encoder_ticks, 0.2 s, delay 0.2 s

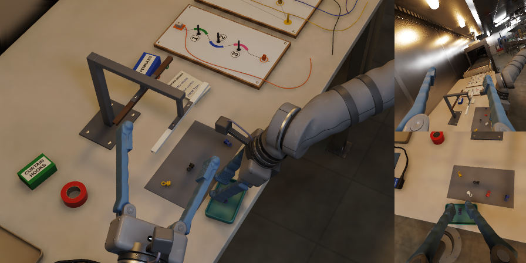R joints 76 51 -90 118 76 -71 -116, 553 -147 50, 44 27 -86, 49 -87 -2, 26. L joints 34 31 -21 135 -131 46 -41, 494 22 412, 50 -84 19, -66 -52 -54, 124. Camera 80 359 1142, 44 -42 -79, -74 -68 -5
2910,2629,1023,3387,2909,1246,728,26,2439,2398,1811,3579,556,2568,1586,124

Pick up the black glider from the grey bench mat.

2781,2720,1068,3435,2621,1504,663,29,2223,2313,1866,3432,1072,2351,1052,87
